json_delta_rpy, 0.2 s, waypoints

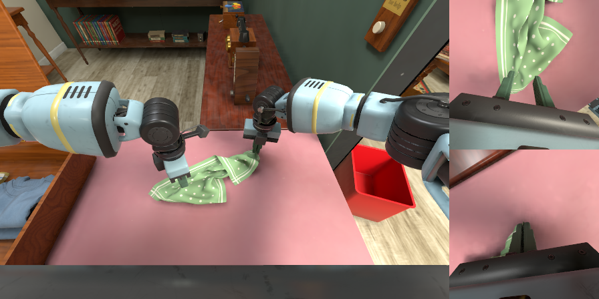R 593 -115 13, 0 4 -100, -15 -99 -4, 2. L 440 120 84, 0 -1 -100, -93 -38 0, 38. Base. Head 0 52. Camera 184 0 535, 62 0 -79, 0 -100 0

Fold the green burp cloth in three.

{"right": {"position": {"x": -0.3, "y": -0.1, "z": 0.5}, "rotation": {"roll": -0.5, "pitch": 0.0, "yaw": -0.4}, "grip": 0.00}, "left": {"position": {"x": 1.1, "y": -4.9, "z": 0.1}, "rotation": {"roll": 0.0, "pitch": 0.0, "yaw": -0.2}}, "base": {"forward": 0.0, "left": -0.3, "turn_left": 0.0}}
